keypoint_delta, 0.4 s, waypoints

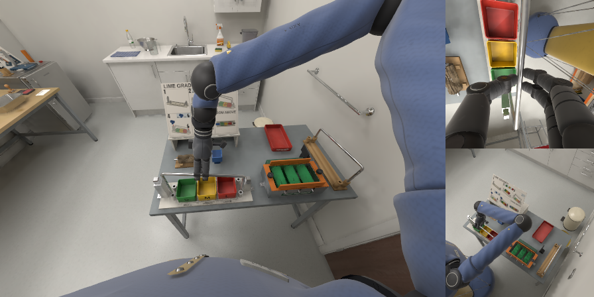R -87 513 331, -11 97 -23, 8 -23 -97, 6, tips 0 -14 176, 15 14 177, -15 14 178. Base. Head 6 48. Camera 744, 0 74 67, 100 0 0

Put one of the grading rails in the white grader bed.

R500516499499499496499502507t500521490i500485494m500483493 E500500
